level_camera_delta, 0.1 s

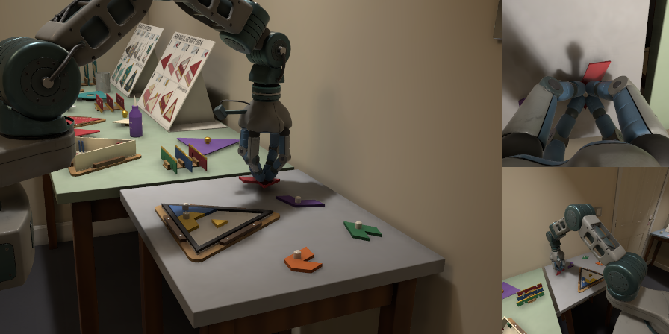R 37 365 1110, 0 100 0, 50 0 87, 7, tips 0 -13 157, 14 0 158, 0 13 158, -13 0 158. Base. Camera 402, 1 30 95, 100 -3 0

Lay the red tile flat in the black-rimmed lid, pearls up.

R490481451500500500493t500505498i493500497m500493497r506500497 B500500500
